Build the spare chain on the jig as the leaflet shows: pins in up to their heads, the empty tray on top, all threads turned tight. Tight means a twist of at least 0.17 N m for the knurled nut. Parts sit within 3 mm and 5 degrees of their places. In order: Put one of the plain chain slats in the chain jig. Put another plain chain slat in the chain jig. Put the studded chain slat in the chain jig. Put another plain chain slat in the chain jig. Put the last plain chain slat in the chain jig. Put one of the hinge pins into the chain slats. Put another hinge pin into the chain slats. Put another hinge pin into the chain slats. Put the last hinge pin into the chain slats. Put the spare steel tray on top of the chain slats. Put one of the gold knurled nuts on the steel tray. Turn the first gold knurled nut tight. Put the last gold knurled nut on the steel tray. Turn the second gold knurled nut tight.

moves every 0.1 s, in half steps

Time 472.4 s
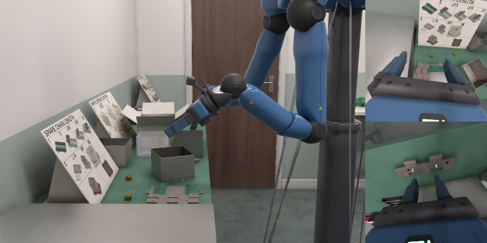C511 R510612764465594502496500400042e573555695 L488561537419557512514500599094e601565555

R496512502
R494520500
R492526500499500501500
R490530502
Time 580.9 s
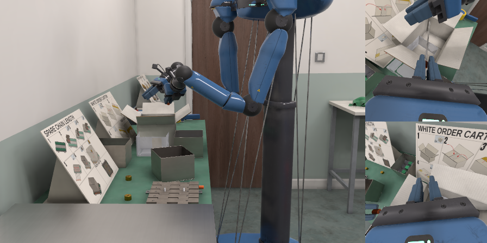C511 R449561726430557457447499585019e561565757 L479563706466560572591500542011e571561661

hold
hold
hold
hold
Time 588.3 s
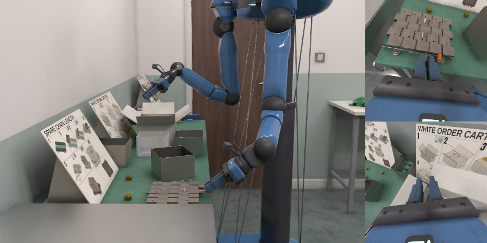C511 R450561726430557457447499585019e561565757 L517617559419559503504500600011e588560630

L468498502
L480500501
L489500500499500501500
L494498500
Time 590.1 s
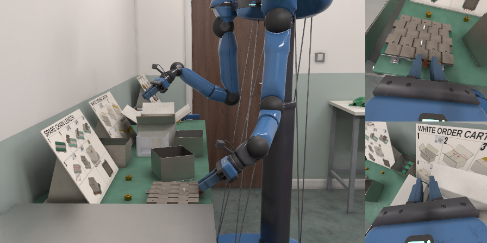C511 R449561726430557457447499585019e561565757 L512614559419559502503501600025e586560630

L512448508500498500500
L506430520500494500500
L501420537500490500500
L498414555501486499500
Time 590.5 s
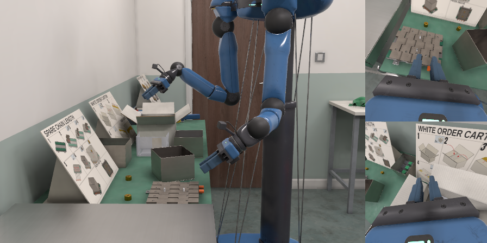C511 R450561726430557457447499585019e561565757 L513598565419559497497501600025e590563639

L497414568501482499500
L495416575500480500500
L496416578500478503500
L496416578500478503500
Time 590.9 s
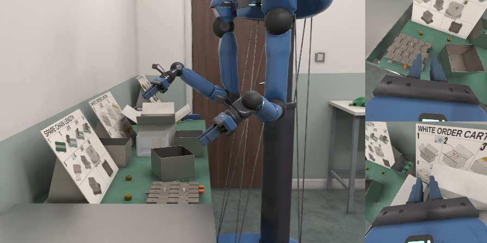C511 R450561726430557457447500585019e561565757 L513581579421559486483501599025e596565656

L496416578500480503500
L495424569500482503500
L496436560502484504500
L497454541502488504500
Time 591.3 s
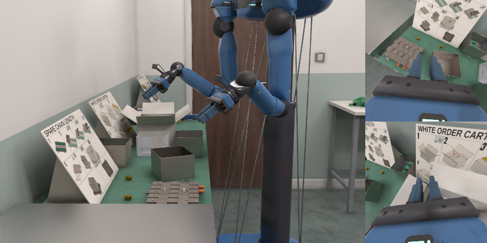C511 R450561726430557457447500585019e561565757 L512563596423558473467500595025e603565666

L499472524500494503500
L499488510
L500498503500500500500
L499500501
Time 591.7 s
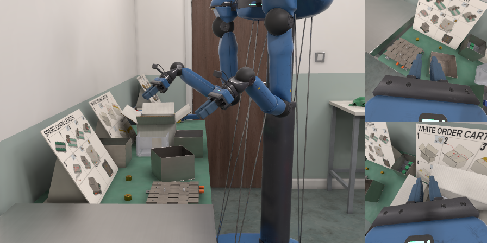C511 R450561726430557457447499585019e561565757 L512561598423557472465500594025e604565667

hold
hold
B498498501
B495495502
B491491503
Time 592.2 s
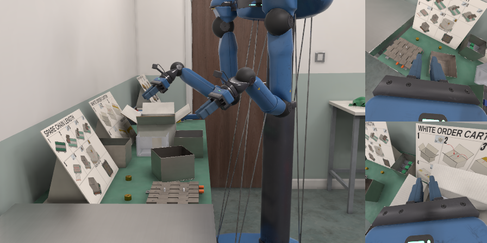C511 R450561727430557457447499585019e562565758 L513561599423557472465500594025e605565668

B487488504
B484484505
B481481506
B477478507
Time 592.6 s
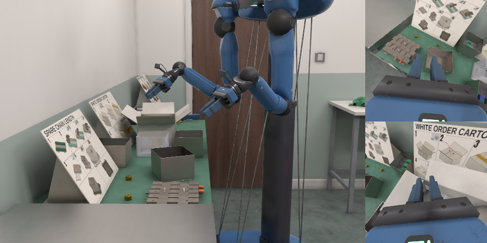C511 R453561734431557456446499584019e564565767 L518561607424557470464500593025e609565678

B475476508
B473473510
B470471511
B467469511
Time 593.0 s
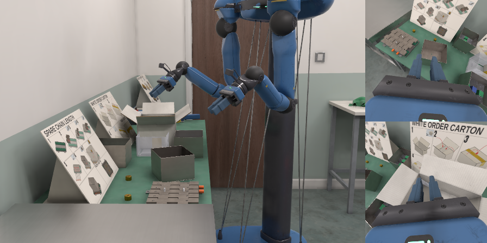C511 R458561746432557454443499582019e568565782 L527561621424557468461500592025e616565694

B466467511
B465465512
B464464512
B463463512
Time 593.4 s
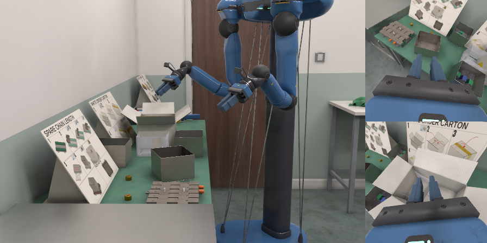C511 R464560760434557451441499580019e573565802 L536561637425557466458500591025e624565716

B463463513
B463463513
B463464512
B463465512
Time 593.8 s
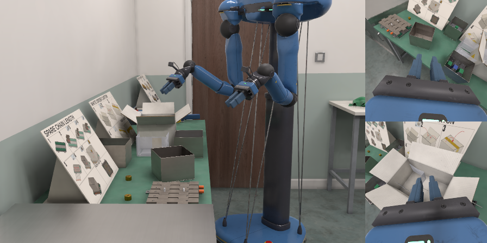C511 R470561777436557449438500578019e577565824 L547561658427557463455500589025e631565740

B464465512
B466466512
B468468511
B469470510
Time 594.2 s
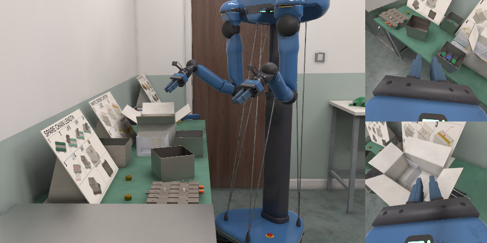C511 R475560796438557446434500575019e581565844 L558561679428557460451500587025e638565762

B472472509
B474475509
B477478508
B480481507
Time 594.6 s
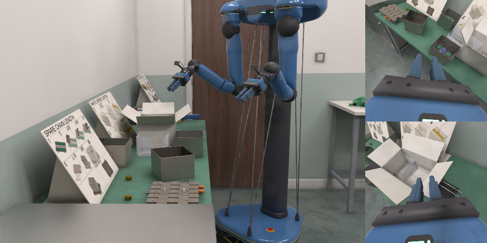C511 R479561808439557444432500574019e583565859 L564561694430557458449500586025e642565779

B484484506
B487487504
B490490503
B494494502
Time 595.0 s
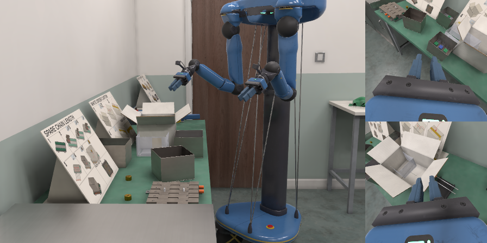C511 R480561815440557444431500573019e583565867 L567561702430557457448500585025e644565787

hold
hold
hold
hold
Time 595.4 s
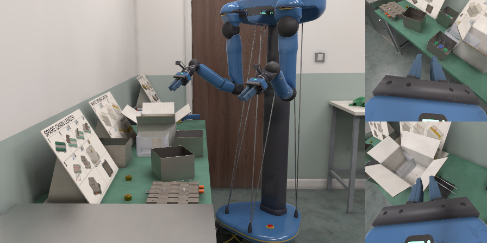C511 R480561815440557444431499573019e583565867 L567561702430557457447500585025e644565788

hold
hold
hold
hold
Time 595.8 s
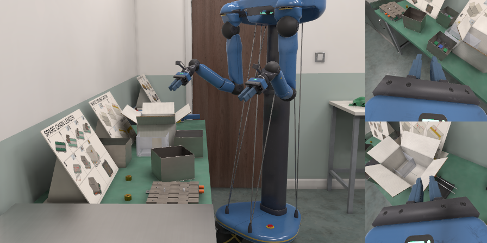C511 R480561815440557444431500573019e583565867 L567561702430557457447500585025e644565788

hold
R494510503501496499500
R488524510504490498500
R475546521508480497500
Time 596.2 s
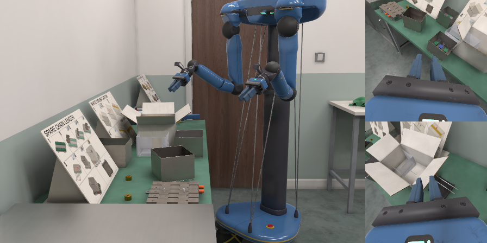C511 R480562815442558443429499571019e582565867 L567561702430557457447500585025e644565788

R463566528511470494500
R453582536510462493500
R449594540508458494500
R448596541507456496500
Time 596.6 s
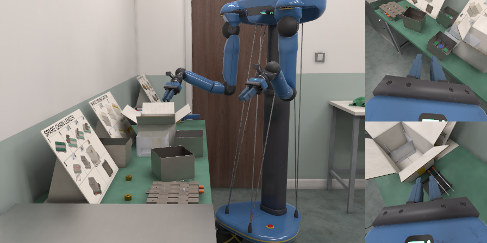C511 R469581823463565433412498547019e568565864 L567561702430557457447500585025e644565788

R449592540506456497500
R453588536503458497500
R457582531500460497500
R465572514499468499500
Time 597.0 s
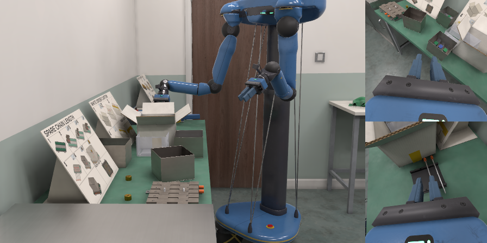C511 R458601831488566425401500516019e545561867 L567561702430557457447500585025e644565788

R474562492497478500500
R486550471499486501500
R494534459
R500520465
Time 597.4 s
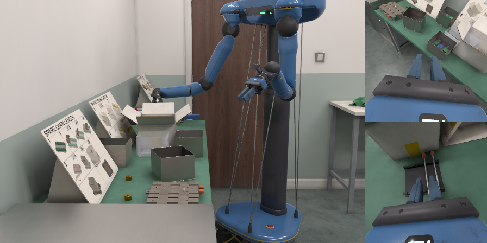C511 R454611827497564423400500504019e534557867 L567561702430557457447500585025e644565788

R501510476
R500506489
hold
hold
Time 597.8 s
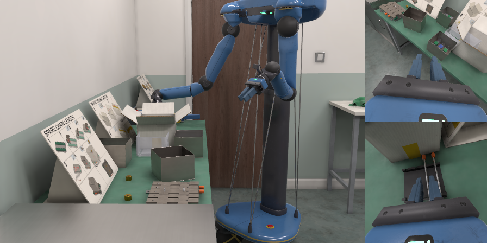C511 R454614823496564423400500504019e534557865 L567561702430557457447500585025e644565788

hold
R501502493
R502504486
R502510477500498500500
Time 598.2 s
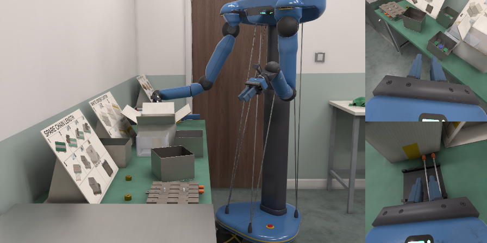C511 R454614821496564424400500504019e534557865 L567561702430557457447500585025e644565788

R499518472
R499522472
R501522479
R500514489
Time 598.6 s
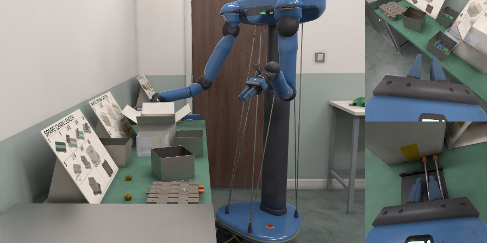C511 R454618816497564423400500504019e532556863 L567561702430557457447500585025e644565788

R500508497500500500500
hold
hold
R500500500500500500481
hold
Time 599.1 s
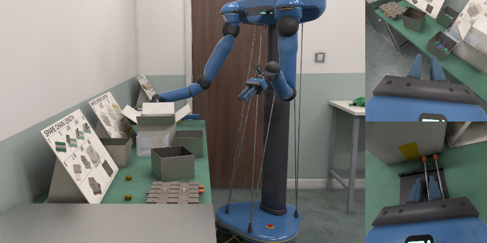C511 R454620815497564423400500503019e531555863 L567561702430557457447500585025e644565788

hold
hold
hold
hold
hold
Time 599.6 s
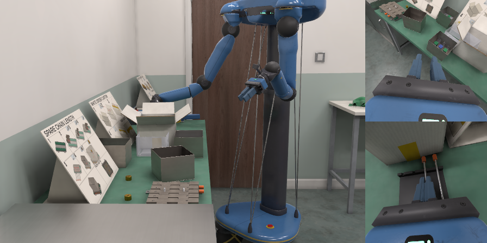C511 R454620815497564423400500503003e531555863 L567561702430557457447500585025e644565788

hold
R500494503
R500486508
R501478520
R501472531
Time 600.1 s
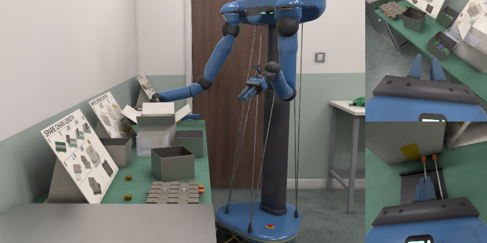C511 R454617817497564424400500504003e533556864 L567561702430557457447500585025e644565788

R501470545
R503470555
R507472554501496499500
R517476546501494499500
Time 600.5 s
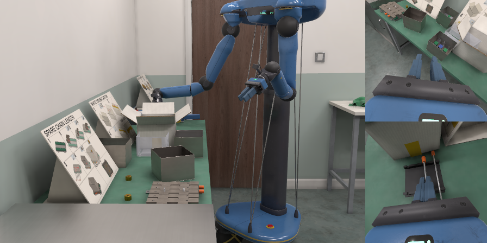C511 R455612827497564424400500503003e535557867 L567561702430557457447500585025e644565788

R536486526503486500500
R560496504504476501500
R586506479504466498500
R603512463504458498500
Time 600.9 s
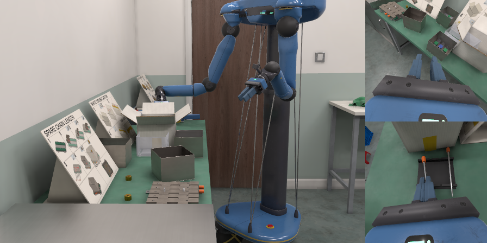C511 R465609831508566426401500489003e541559867 L567561702430557457447500585025e644565788

R609516457501454499500
R610516455497454497500
R608518458494456497500
R599520461493460496500
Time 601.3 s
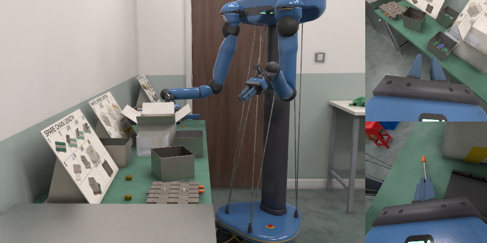C511 R490613821533567433410501456003e550562863 L567561702430557457447500585025e644565788

R575522469493470496500
R552524480494480497500
R528522491497490497500
R508516497499496499500
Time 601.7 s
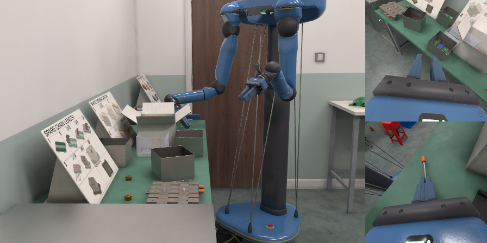C511 R505619815548563439421501439003e554563862 L567561702430557457447500585025e644565788

R499508499
hold
hold
hold
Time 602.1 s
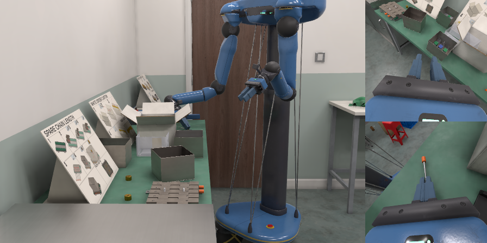C511 R505620815548562439421500438003e553563862 L567561702430557457447500585025e644565788

R501500501
R500504500
R500508500
R501510499500502500500
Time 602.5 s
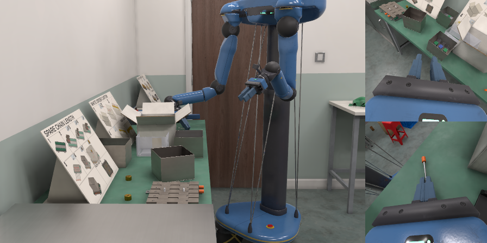C511 R505621815548562439421500438003e553563862 L567561702430557457447500585025e644565788

R501510499
R500506500
R500502500
hold
hold
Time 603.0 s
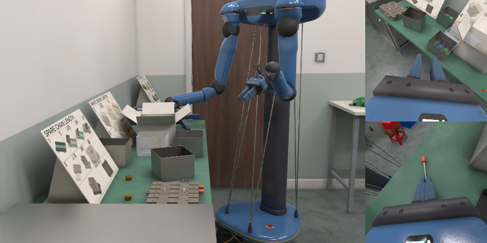C511 R505622815548562438421500439003e553563862 L567561702430557457447500585025e644565788

hold
R500500500500500500516 L495506511500504497500
R500498500 L487512526501510493500
R500490500 L475524548502518489500
R500478500 L463534569502526483500
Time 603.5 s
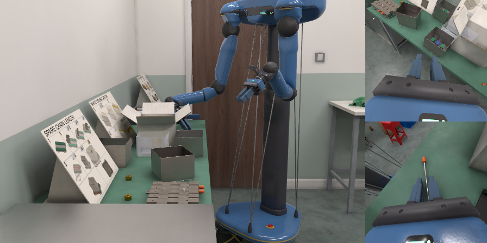C511 R505622815548562438421500439017e553563862 L565563706430560461452502588025e645565788

R500456500 L452544586502534480500
R500436500499502501500 L448548597504540481500
R497420500497508509500 L445550602504542484500
R496410499498516514500 L445548602505544486500
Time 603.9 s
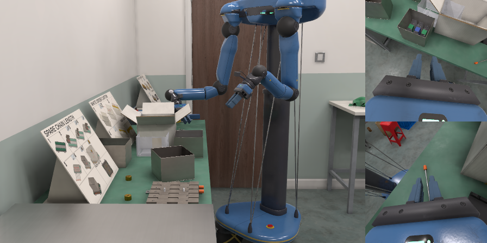C511 R505608815544564437419497441019e558564862 L553575729432571483482505598025e648565787

R494410497499522513500 L447548604505546489500
R491416497502524510500 L448548602505546491500
R483428498509528503500 L445548602507546496500
R476440499514534497500 L444546604507546498500
